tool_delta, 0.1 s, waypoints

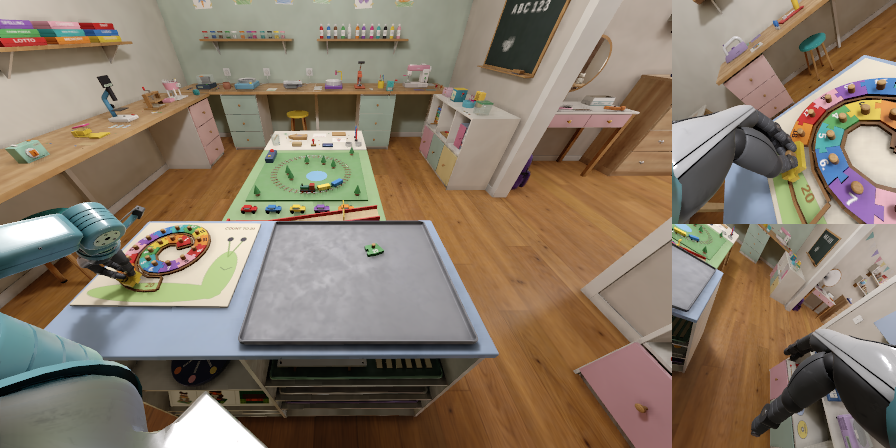R 521 176 -139, 0 100 0, 49 0 87, 96, tips 15 -12 123, 21 106 124, 4 106 125. L -546 474 359, 7 99 16, 100 -7 2, 3, tips 15 -37 124, 24 -56 126, 6 -55 125. Base. Head 29 41. Camera 528, 0 65 76, 100 0 0

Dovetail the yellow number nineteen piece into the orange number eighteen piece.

R500499501500500500500 L499501504500500501497t501495498i499504499m500502499 B500500500
